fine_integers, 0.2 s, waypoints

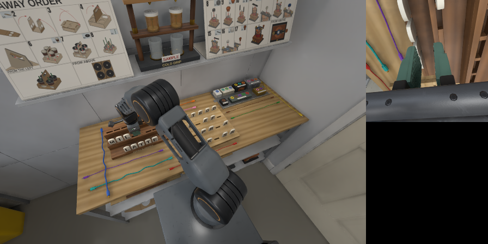R 535 202 137, 1 0 -100, 100 2 1, 21. Base. Camera 10 138 804, 57 -24 -79, -38 -92 0
53520,20182,13699,22015,22362,116,2130,0,0,0

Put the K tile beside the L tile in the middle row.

51536,15391,13690,22023,22369,31,2130,4,0,-3
